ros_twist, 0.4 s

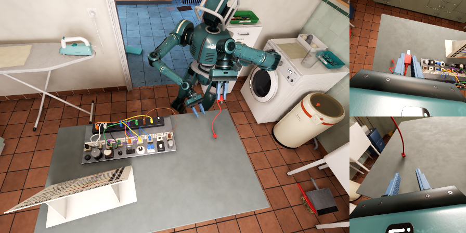R 448 221 86, 31 81 -50, 93 -37 -1, 42. L 547 317 414, 43 38 -82, 67 -74 1, 17. Base. Camera 1093 413 968, -49 -29 -82, -59 81 6

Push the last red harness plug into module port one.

right_twist: {linear: {x: 0.001, y: 0.002, z: -0.002}, angular: {x: 0.00, y: 0.00, z: 0.00}}
right_gripper: {position: 0.042}
left_twist: {linear: {x: 0.000, y: 0.000, z: 0.003}, angular: {x: 0.00, y: 0.00, z: 0.00}}
left_gripper: {position: 0.000}
cmd_vel: {linear: {x: 0.000, y: 0.000}, angular: {z: 0.000}}
